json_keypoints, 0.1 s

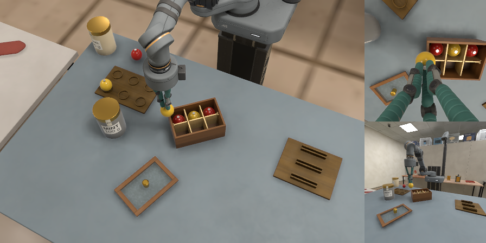R 616 -42 170, 0 0 -100, -100 7 0, 8. Base. Camera 1156 337 1142, -44 -27 -86, -44 90 -5
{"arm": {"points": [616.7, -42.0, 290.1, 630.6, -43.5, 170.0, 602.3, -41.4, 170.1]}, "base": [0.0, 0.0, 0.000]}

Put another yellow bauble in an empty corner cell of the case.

{"arm": {"points": [626.2, -1.9, 284.0, 639.5, -2.9, 164.1, 613.3, -1.0, 164.0]}}
